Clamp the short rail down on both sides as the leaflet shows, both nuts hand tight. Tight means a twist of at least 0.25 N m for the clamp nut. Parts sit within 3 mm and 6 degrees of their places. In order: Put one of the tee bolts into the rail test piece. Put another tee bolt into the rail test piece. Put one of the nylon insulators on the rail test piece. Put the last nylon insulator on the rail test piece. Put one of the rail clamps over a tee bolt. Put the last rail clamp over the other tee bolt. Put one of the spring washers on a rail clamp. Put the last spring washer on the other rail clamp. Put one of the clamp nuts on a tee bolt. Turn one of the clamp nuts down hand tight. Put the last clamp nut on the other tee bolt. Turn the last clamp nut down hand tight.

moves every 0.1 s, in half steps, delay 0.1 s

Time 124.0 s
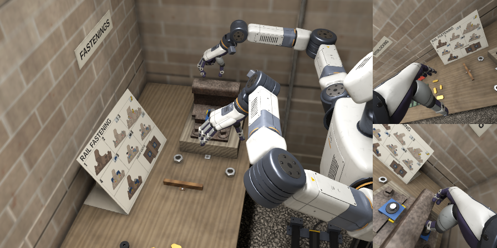C542 R514736596499600501401499513053t515513624i524581625m506581625r490540566l478539559e620699587 L519705467500600500600500496096t515512623i521394624m504394625r487393622l472396602e541654382

R437520398516484498500
R439536399516484498500
R439546399516484500500e428526492
R443556403514484500500e431524488
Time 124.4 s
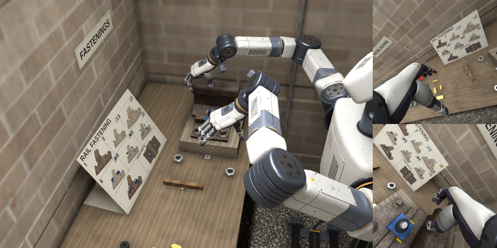C542 R502739579500599511400500503053t515513624i524581625m506581625r490540566l478539559e607705587 L519705467500600500600500496096t515512623i521394624m504394625r487393622l472396602e541654382

R446562408514484502500
R450572412514486502500
R453580419514486502500
R456586423512488502500
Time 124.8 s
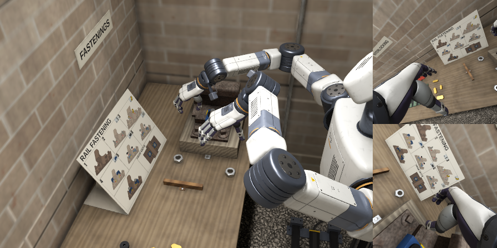C542 R491752560498598521400500492053t515513624i524581625m506581625r490540566l478539559e592711584 L519705467500600500600500496096t515512623i521394624m504394625r487393622l472396602e541654382

R459592430512488502500
R462594436510490501500
R468594443508492501500
R476582456508492503500
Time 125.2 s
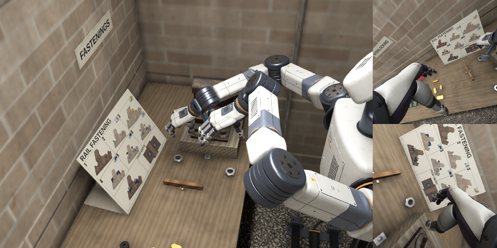C542 R481773544495595530401501483053t515513624i524581625m506581625r490540566l478539559e579720578 L519705467500600500600500496096t515512623i521394624m504394625r487393622l472396602e541654382

R482566467506494503500
R489546478504496503500
R494530487
R497518494
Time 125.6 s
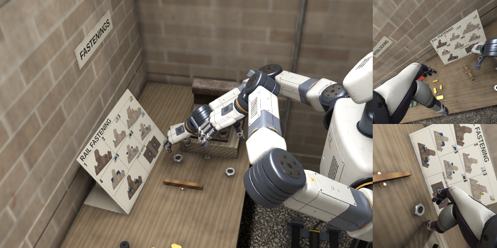C542 R477785538493594533402500479053t515513624i524581625m506581625r490540566l478539559e573728572 L519705467500600500600500496096t515512623i521394624m504394625r487393622l472396602e541654382

R497510495
R498506498
hold
hold
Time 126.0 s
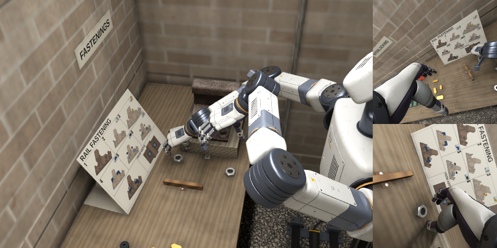C542 R476788537493594533402500479053t515513624i524581625m506581625r490540566l478539559e572729571 L519705467500600500600500496096t515512623i521394624m504394625r487393622l472396602e541654382

hold
R500518500500498500500e496500497
R500538500e497506495
R500550500500498500500
R500550500t500506500i500494500m500495500
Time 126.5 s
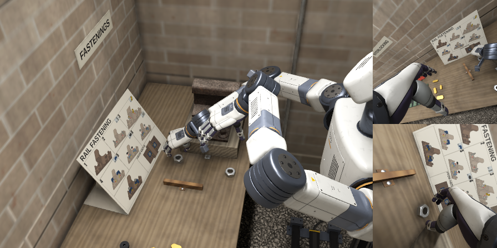C542 R476790537493594533402500478053t515513624i524581625m506581625r490540566l478539559e572729571 L519705467500600500600500496096t515512623i521394624m504394625r487393622l472396602e541654382

R500538500t500512500i500488500m500489500
R500526500t500512500i500488500m500489500
R500514500t500502500i500499500m500499500
Rt501512497i499495499m500497499r500500498l500500499
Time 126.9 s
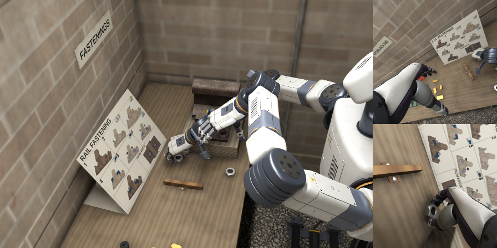C542 R476799537492594533402500478036t515521625i524572626m506572625r490540566l478539559e572733569 L519705467500600500600500496096t515512623i521394624m504394625r487393622l472396602e541654382

Rt503525493i498489497m500490497r500500497l501500497
Rt504532489i498484496m499485495r500500497
Rt503530490i498483496r500500497l501501498
Rt503531489i499481495m499483494r500500497l500500498
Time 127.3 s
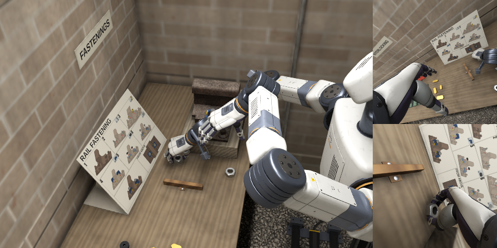C542 R476800537492594533403500478033t515524624i523572625m506572625r490540563l479539557e572733569 L519705467500600500600500496096t515512623i521394624m504394625r487393622l472396602e541654382

Rr500500497l500500498
Rr500500497l500500498
hold
R500490500i498482495m500484495r500501497l500501498
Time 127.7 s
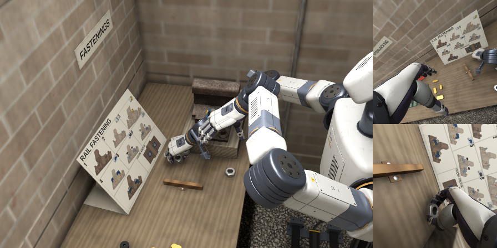C542 R476800537492594533402500478033t515524624i524572625m506572625r490540560l479540554e572733569 L519705467500600500600500496096t515512623i521394624m504394625r487393622l472396602e541654382

R502468502
R505434507500496500500t503530490i498483496m499485495l500501498
R514402512500492500500t503529490r499501499
R527384524500488500500t503528491i498484496m499486495l500501499
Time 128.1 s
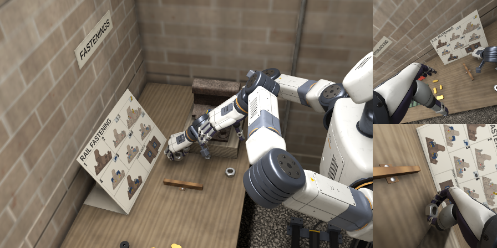C542 R477794538492594533403500477033t515524624i524571625m507572625r491541557l479541552e573730571 L519705467500600500600500496096t515512623i521394624m504394625r487393622l472396602e541654382

R538384534500482500500r499501499
R548390545500476500500t502527491i498485496r500502499
R559400555500472500500t502526492m499487496
R568412564500468500500
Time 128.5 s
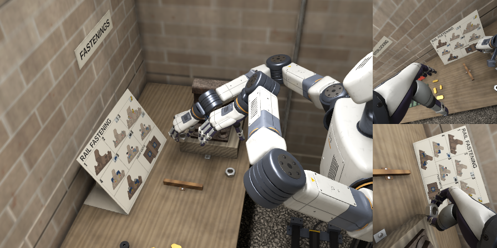C542 R484771544488594532406500465033t515524624i524572625m506572625r490542556l478542551e583719580 L519705467500600500600500496096t515512623i521394624m504394625r487393622l472396602e541654382

R577428569500464498500
R583450574500462498500
R584474578498460500500
R577494573498462500500
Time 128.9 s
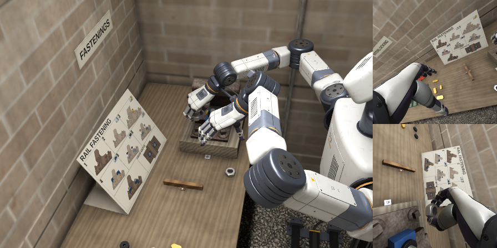C542 R499756557481594529417500444033t515523624i524572625m506572625r490543556l478542551e604707587 L519705467500600500600500496096t515512623i521394624m504394625r487393622l472396602e541654382

R560508559498470500500
R543512542500480500500
R526512528500488500500
R514508516500492500500
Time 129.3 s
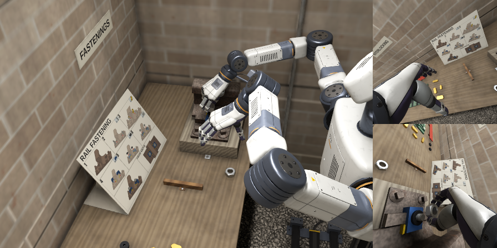C542 R512756569474594523432500427033t515523624i524572625m506572625r490543556l478542551e619700587 L519705467500600500600500496096t515512623i521394624m504394625r487393622l472396602e541654382

R509506509500496498500
R505502505500498498500
hold
hold
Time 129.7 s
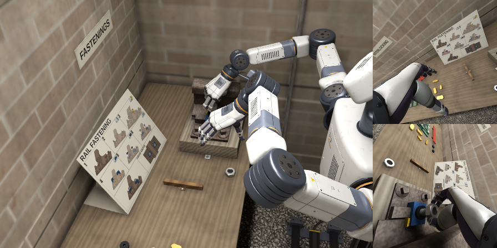C542 R515757572474594522435500424033t515523624i524572625m506572625r490543556l478542551e621700587 L519705467500600500600500496096t515512623i521394624m504394625r487393622l472396602e541654382

hold
R502510502
R504520503
R504522503498498500500
R502518500500502500500
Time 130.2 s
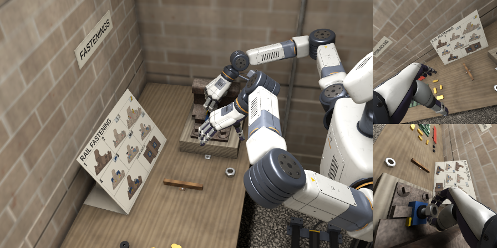C542 R515759572474594522435500424033t515523624i524572625m506572625r490543556l478542551e621700587 L519705467500600500600500496096t515512623i521394624m504394625r487393622l472396602e541654382

R500510500500520500500
R498504498500540500500
R498502498500554500500
R498502498500560500500
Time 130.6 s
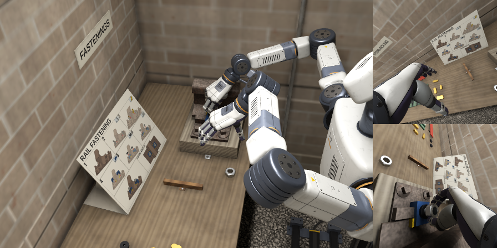C542 R515761572477594525425500433033t514523624i524571625m506572625r490543556l478542551e622699587 L519705467500600500600500496096t515512623i521394624m504394625r487393622l472396602e541654382

R496502499500564500500
R496502499500570498500
R494502499500580500500
R494500501502572502500
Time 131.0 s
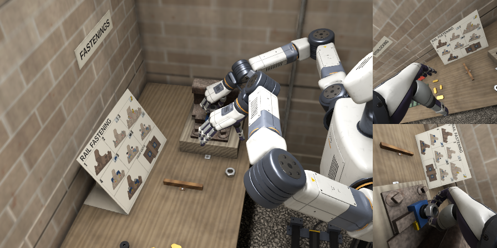C542 R515761572491594532404500472033t514523624i524571625m506572625r490543556l478542551e620700587 L519705467500600500600500496096t515512623i521394624m504394625r487393622l472396602e541654382

R496502501502554502500t503524493i499487497m500488496
R498502502500532500500t501511498i499494499m500495499
Rt500499500i500501500m500501500
Rt500498500i500503500m500502500
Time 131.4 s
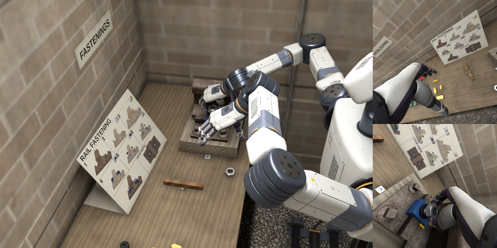C542 R515761572503594534401499512034t513523624i524571625m506572625r490543556l478542551e613704587 L519705467500600500600500496096t515512623i521394624m504394625r487393622l472396602e541654382

R502502502500500498500t500496500i500505500m500504500
Rt501490500i500510500m500510500r500499502l500499501
Rt501491500i500506500r500498506l501498505
Rt501495500m500503500r500499505l500499503
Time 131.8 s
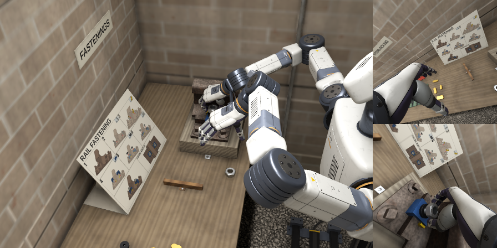C542 R515762572504594534401500513045t513517624i524578625m506578625r490543556l478542551e612705587 L519705467500600500600500496096t515512623i521394624m504394625r487393622l472396602e541654382

Rt501500500r500499503l501499505
Rr500500502l500499504
Rr500500502
Rr500500502
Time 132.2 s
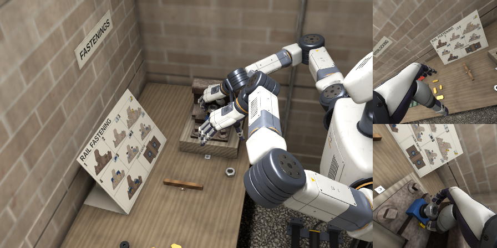C542 R515762572504594534401500513053t515513624i524581625m506581625r490541562l479540557e612705587 L519705467500600500600500496096t515512623i521394624m504394625r487393622l472396602e541654382

Rr500500502l501500501
Rr500500502l501500501
R493500493500496500500r500500502
R472498470500482500500
R451498457500468500500r500499501
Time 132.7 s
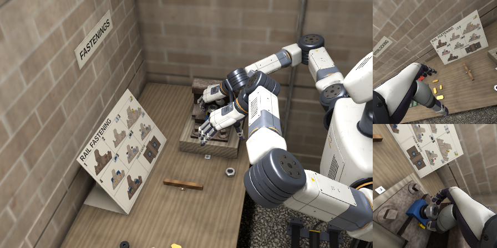C542 R514762571503594534401500511052t515513624i524581625m506581625r490541565l479539559e612705587 L519705467500600500600500496096t515512623i521394624m504394625r487393622l472396602e541654382

R440500467500462500500e460512498
R441502492500460500500t501505500
R454502526500460500500t499507500
R481504548500460500500t495508500
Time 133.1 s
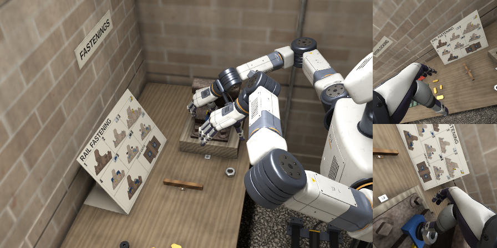C542 R502761565495594533401500484055t520511625i524581625m506581625r490540566l479539559e604708587 L519705467500600500600500496096t515512623i521394624m504394625r487393622l472396602e541654382

R515502555500462502500t493503500
R544502547500466502500t493498500
R563502523500480500500t496492500
R566504493500492500500t500490500
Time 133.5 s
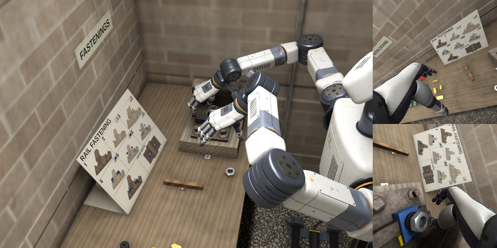C542 R503761573487594531408500462043t512523624i524581625m506581625r490540566l479539559e611705587 L519705467500600500600500496096t515512623i521394624m504394625r487393622l472396602e541654382

R548504462t503490500
R522502444t505494500
R488502442t506497501
R462502454t505501501
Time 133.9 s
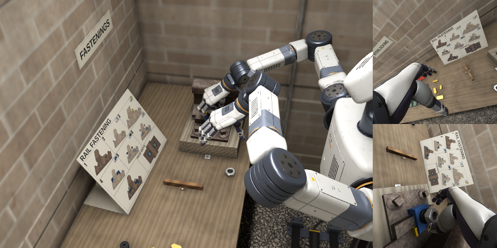C542 R513762567485594531409500458057t513509624i524581625m506581625r490540566l479539559e618701587 L519705467500600500600500496096t515512623i521394624m504394625r487393622l472396602e541654382

R444502482t503505500
R442502512t501510500
R454502542t496511500
R479502562t493508500
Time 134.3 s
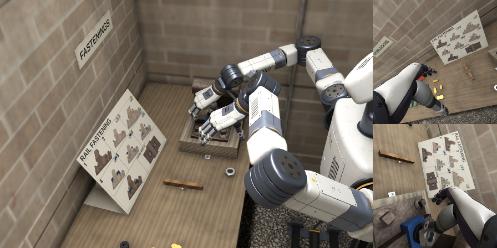C542 R504762563486594531409500459058t523508624i524581625m506581625r490540566l479539559e608706587 L519705467500600500600500496096t515512623i521394624m504394625r487393622l472396602e541654382

R515502565t491503500
R545502553t492497500
R563504523t495492501
R562504488t500489501
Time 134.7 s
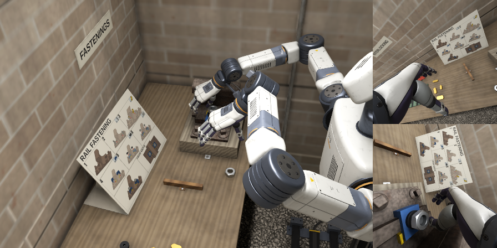C542 R506762574485594531409500459043t511522623i524581625m506581625r490540566l479539559e612705587 L519705467500600500600500496096t515512623i521394624m504394625r487393622l472396602e541654382

R544504458t503490501
R514502443t506493500
R479502445t505497500
R455502461t504501500
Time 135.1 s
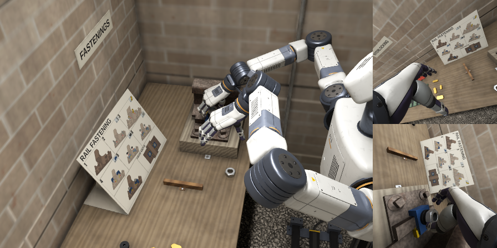C542 R513762567486594531409500459056t512509624i524581625m506581625r490540566l479539559e618701587 L519705467500600500600500496096t515512623i521394624m504394625r487393622l472396602e541654382

R443502492t503506500
R443502520t500510500
R459502549t495512500
R487502565t493509500
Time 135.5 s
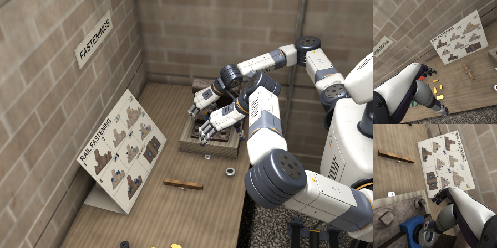C542 R502762564486594531409500459054t523512624i524581625m506581625r490540566l479539559e608707587 L519705467500600500600500496096t515512623i521394624m504394625r487393622l472396602e541654382

R521502564t491502500
R550504547t492496500
R565506513t495490501
R559504482t500488501
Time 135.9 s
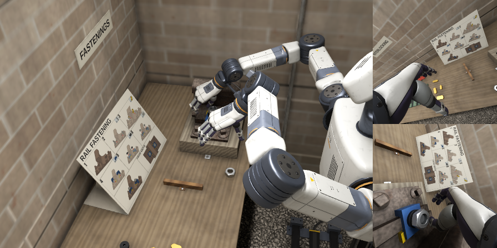C542 R507762574486594531409500459043t510523623i524581625m506581625r490540566l479539559e612704587 L519705467500600500600500496096t515512623i521394624m504394625r487393622l472396602e541654382

R535502454t504490501
R506502442t506494501
R473500448t506498501
R452500467t505502500
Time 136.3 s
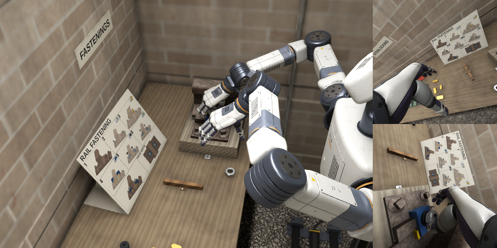C542 R512763565486594531409500458060t512506624i524581625m506581625r490540566l479539559e617702587 L519705467500600500600500496096t515512623i521394624m504394625r487393622l472396602e541654382

R440500498t503508500
R444502528t500511500
R464502556t494511500
R495504566t492506500
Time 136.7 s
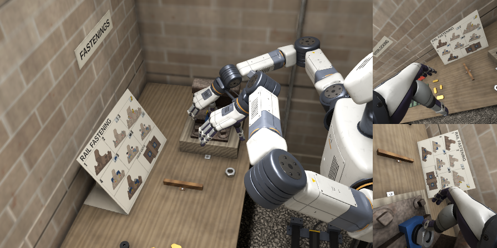C542 R501763565486594531409500459052t523514624i524581625m506581625r490540566l479539559e608707587 L519705467500600500600500496096t515512623i521394624m504394625r487393622l472396602e541654382

R530502561t491500500
R557502540t493494500
R573504510t497490501
R568504487t502489501
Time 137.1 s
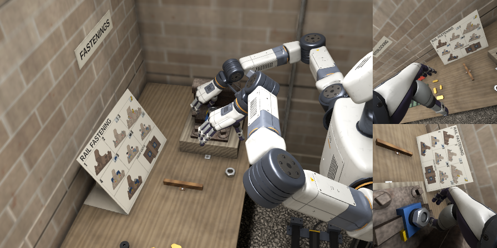C542 R508763574485594531409500459045t510521623i524581625m506581625r490540566l479539559e613704587 L519705467500600500600500496096t515512623i521394624m504394625r487393622l472396602e541654382

R540502485t505492501
R513500496t504497500
Rt502500500
Rt501502500
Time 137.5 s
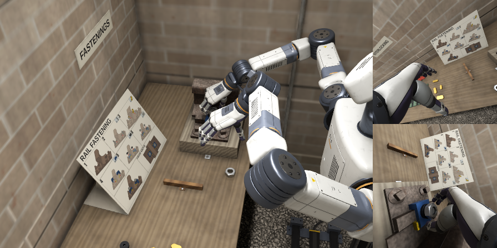C542 R515763572485594531409500458054t514512624i524581625m506581625r490540566l479539559e621699587 L519705467500600500600500496096t515512623i521394624m504394625r487393622l472396602e541654382

hold
hold
R490502470
R477508444
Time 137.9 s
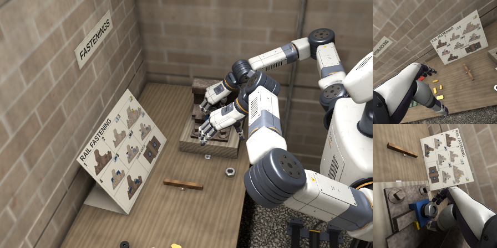C542 R515763572486594531409500459052t514513625i524581625m506581625r490540566l479539559e621699587 L519705467500600500600500496096t515512623i521394624m504394625r487393622l472396602e541654382

R461508444
R446504464t502504500
R440500496t501508500
R442502524t498510500
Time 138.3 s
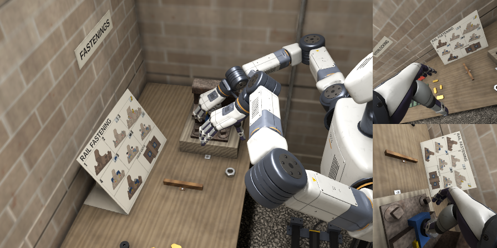C542 R507764562486594531409500459059t519507625i524581625m506581625r490540566l479539559e612705587 L520705467500600500600500496096t515512623i521394624m504394625r487393622l472396602e541654382

R464502554t493509499
R493502566t492504499
R528502558t493499500
R553502540502500500500t495494501
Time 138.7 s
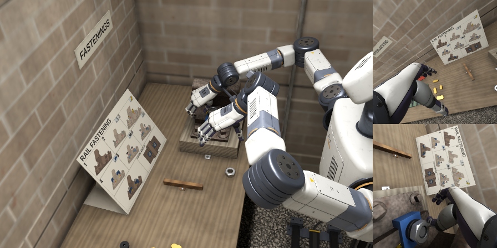C542 R501764571486594531409500459043t514523623i524581625m506581625r490540566l479539559e608707587 L519705467500600500600500496096t515512623i521394624m504394625r487393622l472396602e541654382

R562504507t499490501
R556502477t503490501
R535502452t505492501
R506500442t507496501
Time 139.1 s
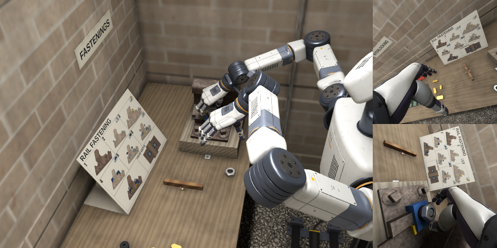C542 R512765571486594532409500459053t509512624i524581625m506581625r490540566l479539559e617702587 L519705468500600500600500496096t515512623i521394624m504394625r487393622l472396602e541654382

R475502448t507499500
R450502465t507503500
R440502496t504507500
R442500526t500511500e460516496 Le500500502
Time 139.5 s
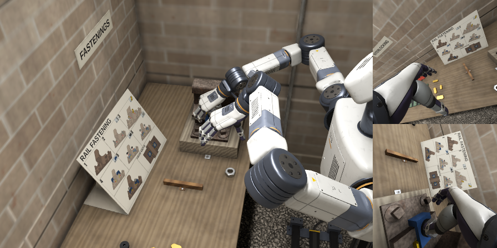C542 R507765562486594531409500459061t520504624i524581625m506581625r490540566l479539559e612705587 L520705467500600500600500496096t515512623i521394624m504394625r487393622l472396602e541654382

R465500552t495511500
R493500566t493506500
R529504569t491500500
R554504562t489493500
